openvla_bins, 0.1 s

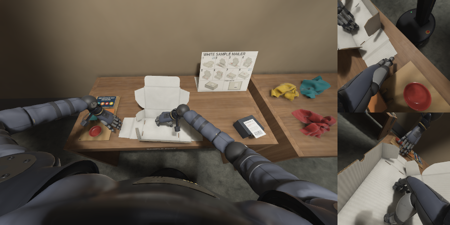R -27 89 781, 0 52 86, -99 -13 8, 73, tips 12 3 124, 20 90 125, 5 91 125, -12 91 121, -28 93 108. L -425 82 741, -57 44 69, -82 -32 -47, 27, tips 56 -104 75, 27 -144 97, 4 -147 108, -18 -144 97, -39 -121 88. Base. Head 8 57. Camera 721, 0 -54 -84

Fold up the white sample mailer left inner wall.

128 128 128 128 128 128 203 128 128 128 128 128 128 127 128 128 128 128 128 128 128 128 125 133 135 127 147 115 79 128 128 128 128 128 128 127 127 128 128 128 128 128 128 128 128 128 128 128 128
